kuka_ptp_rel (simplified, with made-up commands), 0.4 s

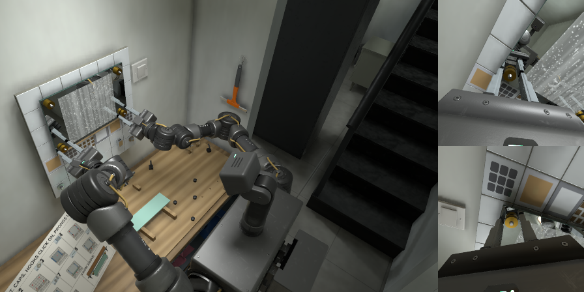R joints 81 36 -78 110 11 -76 39, 717 -191 460, 100 -5 0, 4 86 -51, 35. L joints 128 1 -136 100 -47 -59 -152, 730 78 461, 100 -5 0, -4 -93 37, 35. Torso joints 762. Base. Camera -57 506 1315, 31 -64 -70, -84 -54 12

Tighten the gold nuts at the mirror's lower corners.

R: PTP_REL {A1 8.37, A2 1.04, A3 -6.39, A4 0.13, A5 -20.17, A6 0.26, A7 -23.53}
L: PTP_REL {A1 -9.91, A2 9.93, A3 17.86, A4 -0.11, A5 -1.20, A6 -6.11, A7 28.16}
